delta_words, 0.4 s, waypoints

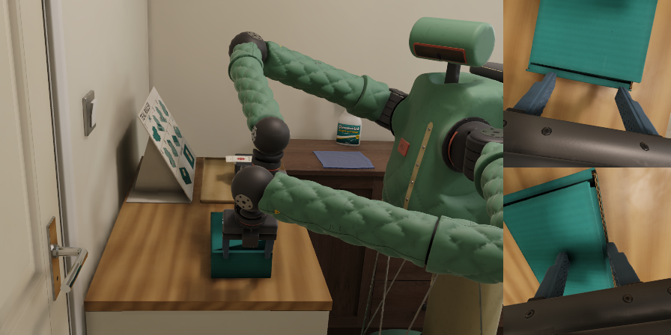R 34 553 1205, -12 99 -1, 99 12 7, 50. L 13 574 1064, -3 90 44, 100 1 6, 80. Camera 647, 1 33 94, 100 -4 0

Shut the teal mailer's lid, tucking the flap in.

R right 14 down 15 away 1 tipright 7 close 1 L down 11 away 2 tipnear 1 open 1
